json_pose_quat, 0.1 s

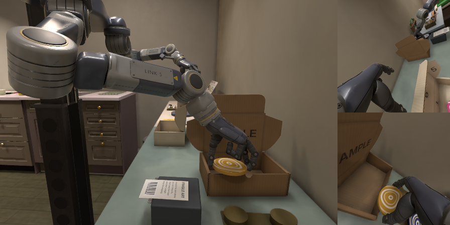R 533 -283 114, 0 0 -100, 100 -8 0, 83, tips 15 -1 125, 23 98 127, 6 97 126, -10 43 56, -22 42 51. L 450 255 303, 21 -15 -97, -64 73 -25, 96, tips 15 12 123, 23 -105 125, 6 -106 126, -10 -40 66, -22 -39 60. Base. Camera 402 -763 357, -7 98 -21, 100 7 -1
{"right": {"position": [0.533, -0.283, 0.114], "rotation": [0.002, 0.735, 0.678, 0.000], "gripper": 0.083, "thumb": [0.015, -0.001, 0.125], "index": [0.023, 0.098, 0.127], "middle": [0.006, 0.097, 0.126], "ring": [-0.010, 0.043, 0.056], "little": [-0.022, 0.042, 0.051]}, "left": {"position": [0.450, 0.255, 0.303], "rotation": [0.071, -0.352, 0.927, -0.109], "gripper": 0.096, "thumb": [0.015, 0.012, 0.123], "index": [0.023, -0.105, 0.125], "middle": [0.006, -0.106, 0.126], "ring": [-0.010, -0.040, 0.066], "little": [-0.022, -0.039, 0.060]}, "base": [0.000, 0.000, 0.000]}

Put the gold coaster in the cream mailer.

{"right": {"position": [0.488, -0.258, 0.113], "rotation": [0.002, 0.705, 0.709, -0.001], "gripper": 0.068, "thumb": [0.015, 0.016, 0.126], "index": [0.023, 0.095, 0.128], "middle": [0.006, 0.085, 0.125], "ring": [-0.010, 0.042, 0.056]}, "left": {"rotation": [0.072, -0.352, 0.927, -0.109], "index": [0.024, -0.106, 0.124], "middle": [0.006, -0.107, 0.125], "little": [-0.021, -0.039, 0.059]}}
